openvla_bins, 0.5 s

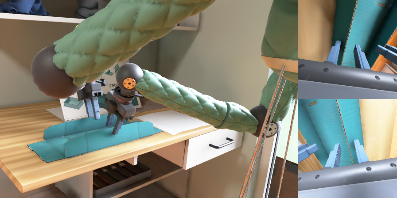R -127 98 1020, -33 80 50, 59 58 -56, 33. L -208 69 1106, 19 98 -4, 65 -15 -74, 33. Base. Camera 1221, 7 -97 -25

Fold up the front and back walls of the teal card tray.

129 128 127 128 128 128 75 127 127 129 128 128 128 75 128 128 128
